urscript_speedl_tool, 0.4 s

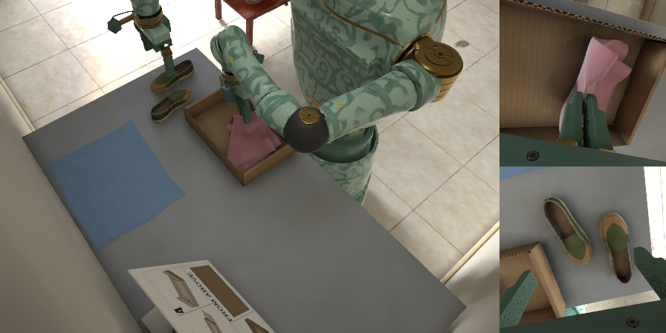R -228 759 802, 1 100 0, -59 1 81, 110. L 6 836 668, 18 96 -23, 58 -30 -76, 4. Base. Camera 926, 2 85 52, 100 -2 0

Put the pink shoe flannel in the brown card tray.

speedl(in_tool([0.000, 0.000, 0.000, 0.00, 0.00, 0.00]), a=5) # right
rq_move(0) # right
speedl(in_tool([0.000, -0.052, 0.045, -0.02, -0.02, -0.01]), a=5) # left
rq_move(242) # left
set_base([0.000, 0.000, 0.000])
